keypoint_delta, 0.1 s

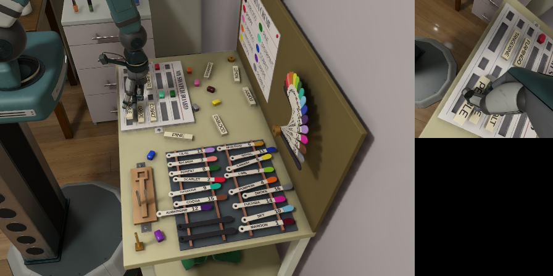R -208 784 824, -2 80 -60, 2 60 80, 0, tips 52 51 115, 21 45 119, 5 40 64. Base. Camera 1633, 1 75 67, 100 -2 0

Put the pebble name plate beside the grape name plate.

R489507504512500500510500500t495504500i501500500 B500500500
